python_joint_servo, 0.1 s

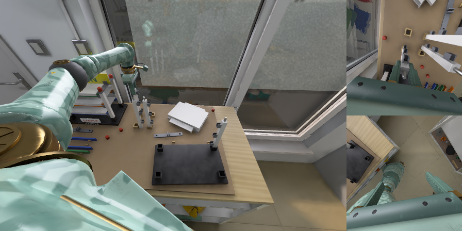R joints 136 68 -110 126 156 -120 98, 324 -297 411, 0 0 -100, 0 -100 0, 110. L joints 83 61 -84 49 120 -102 -40, 488 587 214, 0 0 -100, -86 -51 0, 20. Torso joints 450. Base. Head 34 45. Camera 101 46 640, 58 40 -71, 57 -82 0
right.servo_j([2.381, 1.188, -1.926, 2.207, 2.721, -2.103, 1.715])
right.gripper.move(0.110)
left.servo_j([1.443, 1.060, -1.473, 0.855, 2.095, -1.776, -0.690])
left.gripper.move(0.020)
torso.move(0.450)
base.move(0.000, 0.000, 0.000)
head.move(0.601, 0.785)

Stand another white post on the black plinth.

left.servo_j([1.452, 1.066, -1.472, 0.866, 2.098, -1.787, -0.680])
left.gripper.move(0.000)
